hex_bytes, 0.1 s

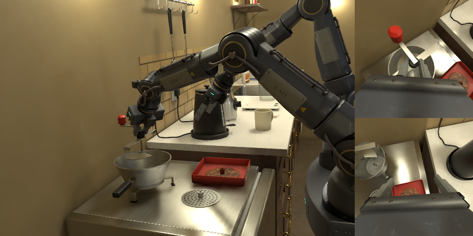R 83 285 1281, -51 82 26, 45 -1 89, 110. L -145 299 1127, -30 77 57, 88 -1 48, 26. Base. Camera 516, -1 23 97, 100 6 0

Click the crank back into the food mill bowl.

8008008008008008000047867FB89B7E87F881BFFC800800800
